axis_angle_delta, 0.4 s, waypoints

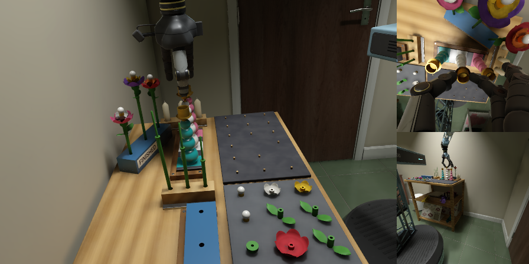R 231 776 1012, 5 -1 -100, 98 -19 5, 25, tips 0 -24 176, 30 95 176, 0 23 178, -30 95 176. Base. Camera -502 951 1252, 86 -24 -46, -31 -94 -10

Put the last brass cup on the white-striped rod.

position: -0.1 0.0 -0.7; rotation: 0.89 -0.44 0.16 0.1; gripper: 1.0; thumb: 0.0 0.9 -0.3; index: 0.0 0.1 0.0; middle: 0.0 -1.3 -0.5; ring: 0.0 0.0 0.0
base: 0.0 0.0 0.0
